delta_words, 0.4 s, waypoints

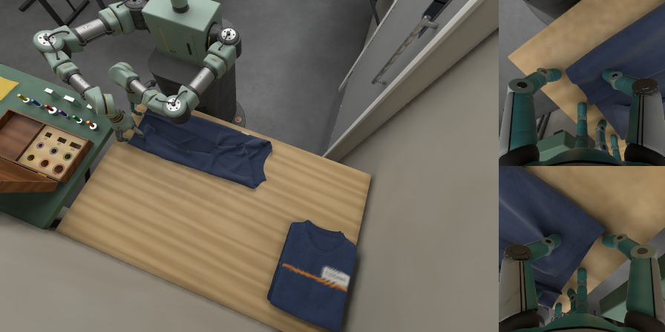R -515 1006 503, 5 100 -2, -93 5 36, 71, tips 0 -44 147, 38 22 146, -37 22 147. L -473 1006 649, 5 100 -2, 93 -6 -36, 71, tips 0 44 147, 38 -22 147, -38 -21 147. Base. Camera 1822, 4 94 33, 100 -4 0

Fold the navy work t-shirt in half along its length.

R right 2 down 1 near 2 close 10t500506499i494496499m507495499 L right 3 down 1 near 1 tipaway 0 close 10t500494499i493504499m507504499 B500500500
